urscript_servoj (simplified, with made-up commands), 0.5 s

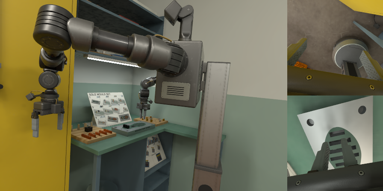R joints 88 70 -114 99 -64 -4 45, 416 -522 86, 0 1 -100, -96 28 0, 25. L joints 101 45 -118 99 -69 5 143, 519 362 170, 0 0 -100, 0 -100 0, 110. Torso joints 867. Base. Camera -79 934 409, 32 -94 -9, -94 -33 8
right: servoj([1.5402, 1.2254, -1.9971, 1.7315, -1.1209, -0.0758, 0.7778])
right: rq_move(197)
left: servoj([1.7706, 0.7901, -2.0579, 1.7357, -1.2068, 0.0834, 2.4977])
left: rq_move(0)
set_torso([0.867])
set_base([0.000, 0.000, 0.0000])

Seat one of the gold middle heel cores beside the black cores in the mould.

right: servoj([1.4877, 1.3409, -2.0011, 1.4393, -1.0617, 0.0482, 0.4027])
right: rq_move(190)
left: servoj([1.7702, 0.7894, -2.0580, 1.7344, -1.2068, 0.0836, 2.4972])
set_base([0.000, 0.000, -0.0004])
